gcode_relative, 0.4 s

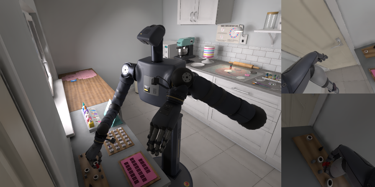R 536 -101 83, 1 0 -100, 100 7 1, 6, tips 15 31 124, 16 59 125, 7 45 62, -10 42 56, -22 41 51. L 466 324 474, 0 0 -100, -100 0 0, 96, tips 15 12 123, 21 -106 124, 4 -106 125, -13 -107 122, -28 -104 102. Base. Camera 809 578 860, -64 -63 -44, -67 74 -7

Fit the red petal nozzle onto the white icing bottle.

T1 G91 G1 X-41.1 Y-87.2 Z13.3 A0.0 B-0.1 C-14.2 S0.0
